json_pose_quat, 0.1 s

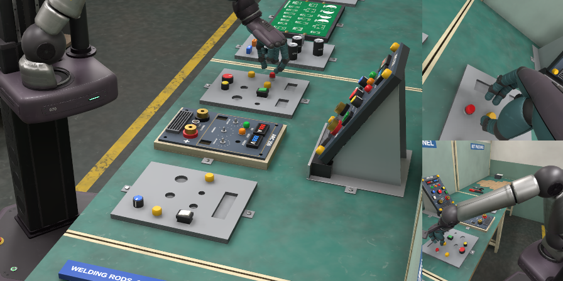R 384 516 64, 1 -1 -100, 90 44 0, 25, tips 15 27 124, 24 66 125, 6 67 125, -10 40 66, -21 39 59. Base. Camera 1744 -600 870, -71 48 -51, 56 83 0
{"arm": {"position": [0.384, 0.516, 0.064], "rotation": [0.006, 0.530, 0.848, -0.001], "gripper": 0.025, "thumb": [0.015, 0.027, 0.124], "index": [0.024, 0.066, 0.125], "middle": [0.006, 0.067, 0.125], "ring": [-0.010, 0.040, 0.066], "little": [-0.021, 0.039, 0.059]}, "base": [0.000, 0.000, 0.000]}

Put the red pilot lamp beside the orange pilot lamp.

{"arm": {"position": [0.371, 0.531, 0.058], "rotation": [0.000, 0.505, 0.863, -0.001], "gripper": 0.024, "little": [-0.021, 0.039, 0.060]}}
